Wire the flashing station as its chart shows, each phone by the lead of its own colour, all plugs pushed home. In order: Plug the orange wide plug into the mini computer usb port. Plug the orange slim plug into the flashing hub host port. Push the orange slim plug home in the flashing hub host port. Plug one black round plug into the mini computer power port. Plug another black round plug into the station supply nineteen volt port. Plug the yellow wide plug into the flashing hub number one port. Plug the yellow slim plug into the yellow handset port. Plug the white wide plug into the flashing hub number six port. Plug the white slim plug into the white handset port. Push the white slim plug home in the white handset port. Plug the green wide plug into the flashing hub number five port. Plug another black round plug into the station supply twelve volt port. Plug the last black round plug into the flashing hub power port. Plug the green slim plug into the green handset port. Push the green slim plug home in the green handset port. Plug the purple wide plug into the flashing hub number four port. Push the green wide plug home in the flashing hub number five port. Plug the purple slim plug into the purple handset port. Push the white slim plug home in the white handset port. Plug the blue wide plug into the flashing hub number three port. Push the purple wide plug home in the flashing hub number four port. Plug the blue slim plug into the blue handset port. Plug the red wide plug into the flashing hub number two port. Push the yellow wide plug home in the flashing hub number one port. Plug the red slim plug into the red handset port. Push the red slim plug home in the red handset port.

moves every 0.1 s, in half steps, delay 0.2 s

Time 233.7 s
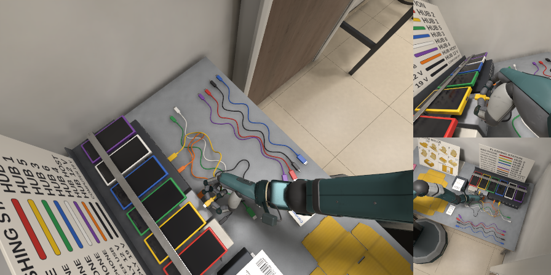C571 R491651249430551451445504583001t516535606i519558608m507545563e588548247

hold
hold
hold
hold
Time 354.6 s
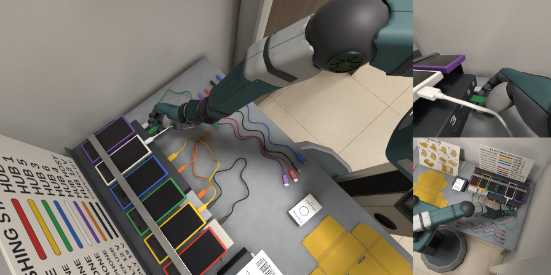C571 R445670310442568456441501580010t515529624i516564625m507545570e542562303

R511498512500502500500m500500501
R511498512
R512498509500502500500
R511498508i499500500
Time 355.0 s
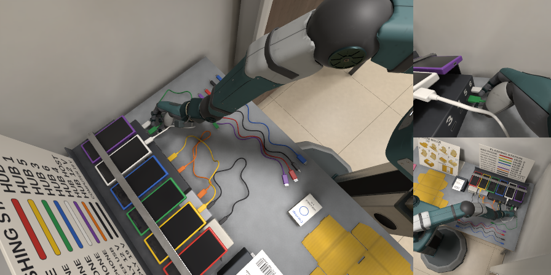C571 R447670311441568457442501581010t515529624i515565625m507543574e542561304

R507498505i500499500
Ri500498500
hold
hold
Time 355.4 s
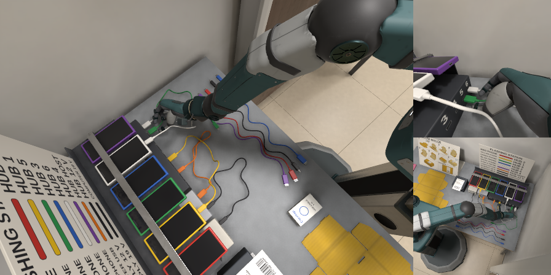C571 R448669313441568457443501582010t515529624i515566625m507543574e542560305

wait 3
R502504499
R502510499t500504500i501495500
hold
Rt500504500
R501500502t500504500i500495500
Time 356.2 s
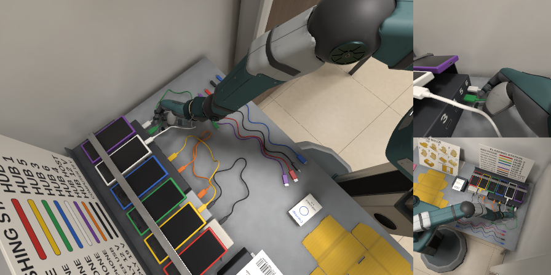C571 R449670313441568457443501582009t515529624i515564625m507543574e542561305

Rt500504500
Rt500502500i500499500
Rt500505499i501495499
Rt500499500i500499500
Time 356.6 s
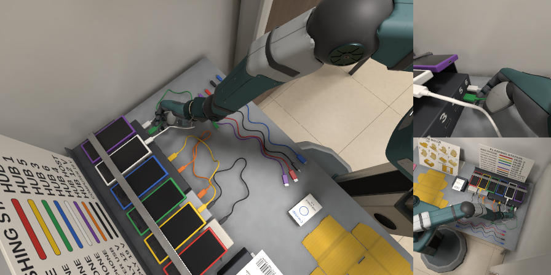C571 R449671313441568457443501582000t515535624i516557626m507543574e542561305

Rt500505498i501494498m500500499
Rt501509497i502490496m500500497
Rt500507498i501492497
Rt500505499i500495499m500500497
Ri500494498m500500497
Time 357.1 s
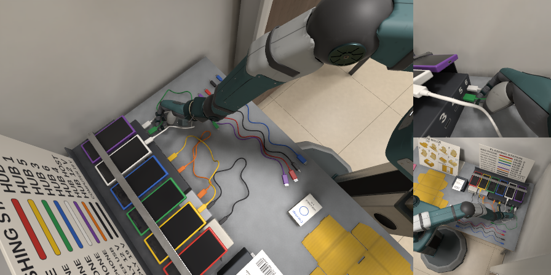C571 R449671313441568457443501582000t516538623i517554625m507543573e542561305

Rt500505498i501494498m500500497
Rt500505498m500500497
R497500499t500504499i500496499m500500497
R496500500m500500497
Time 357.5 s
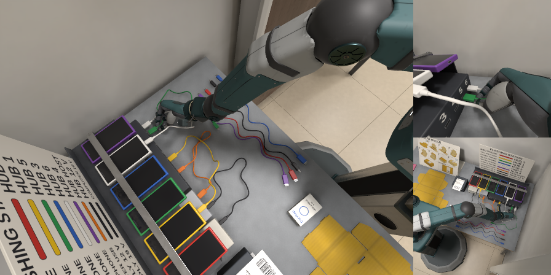C571 R449671313441568457443501582000t515538624i516554625m507543569e542561305

R496500500m500501498
R494500497i501495498
R494500494i501496498
R493500492t501503500i501497499m500500501
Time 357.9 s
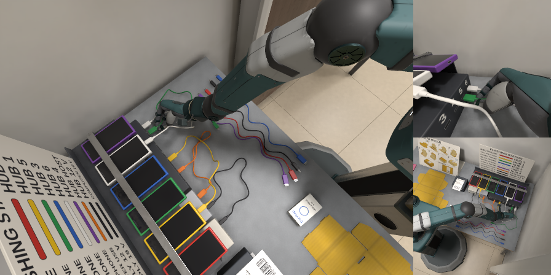C571 R448671313441568457443501582000t515538624i516554625m507544566e542561305

R491498491500498500500t501502500m500500502
R491498491t502503499i501495499
R488498491t502502499i501496499
R487500489
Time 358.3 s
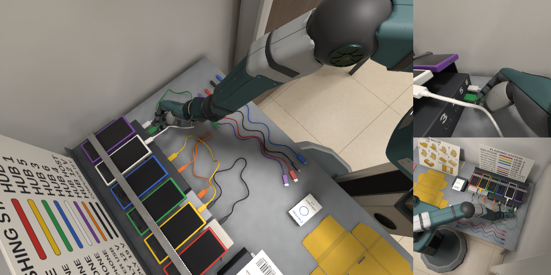C571 R448671313441569457442502582000t514538624i516555625m507544567e542562305

R486500487t501501500i500497499m500499501
R489502488500498500500i500498499m500499502
R489498488
R489498488501498502500t502500500m500500502
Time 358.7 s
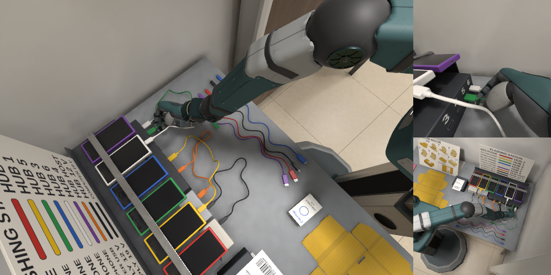C571 R447671312441569457442502581000t514539624i516556626m507544568e542562304

R490498490t502500500i501496499
Rt502502500i501494499
Rt502503499i501492498m500500498
Rt502504499m500500497
Rt502502499i501493498
Rt502500500i501495499
Ri501496499
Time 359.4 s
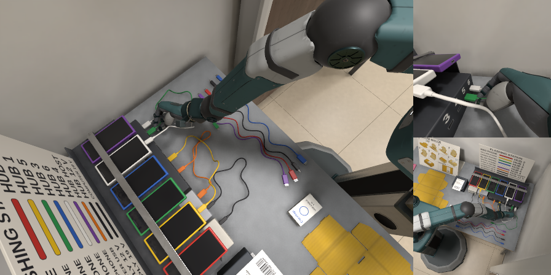C571 R447671312441569457442502581000t513540623i516556626m507544568e542562304

Rt502499501m500500502
Ri501497499
Rm499500503
hold
R492498493t502499500m500500502
R494498497
R496498497500500500500t501497500i500499499m500500502
R498498501t502495501i500503500m500500502
